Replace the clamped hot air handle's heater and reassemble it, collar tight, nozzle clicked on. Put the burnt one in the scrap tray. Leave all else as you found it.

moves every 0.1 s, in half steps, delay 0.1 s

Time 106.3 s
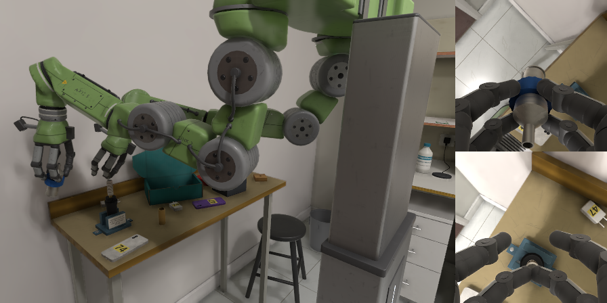C515 R401576467452587508517500599035t518474646i518525647m482506644r482494644e509530460 L385564430486599505498495600014t521512644i518482646m482482646r482517646e463525401

R504510501
R502512500
R502512499
R504518499r500506498
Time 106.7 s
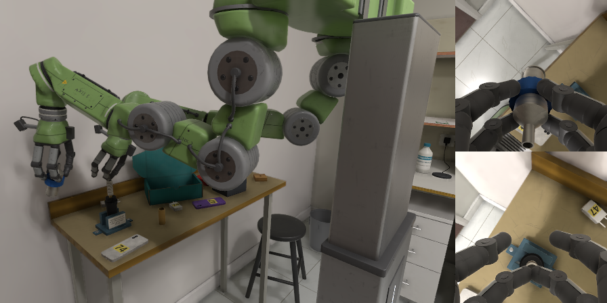C515 R401577467452587508517500599035t518474646i518525647m482506644r482494644e509531460 L385564430486599505498495600014t521512644i518482646m482482646r482517646e463525401

R504524499m500490496r500510496
R504528501m500486494r500515494
Rm500485493r500515493
R506524501m500484493r500516493
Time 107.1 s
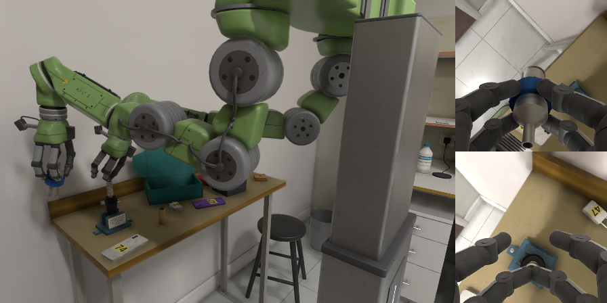C515 R401578466451587508517501599035t518474646i518525647m482505643r482494643e508531460 L385564430486599505498495600014t521512644i518482646m482482646r482517646e463525401

Rm500489495
Rm500493498r500514494
R506524501m500495498r500508497
R506528501m500494498r500506498
R506530501m500490497r500505499
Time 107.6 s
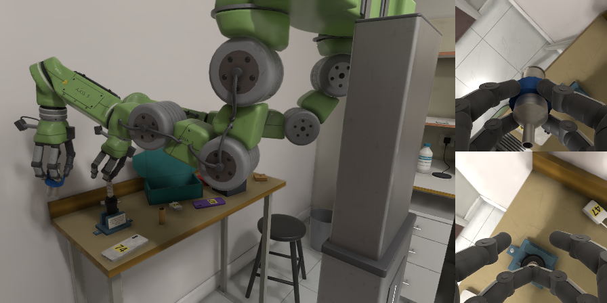C515 R401578466451587508517501599035t518474646i518525647m482506643r482495643e508531460 L385564430486599505498495600014t521512644i518482646m482482646r482517646e462526402

R508534502m500487496r500507498
R508536502m500488497r500511497
Rm500487496r500513496
Rm500489496
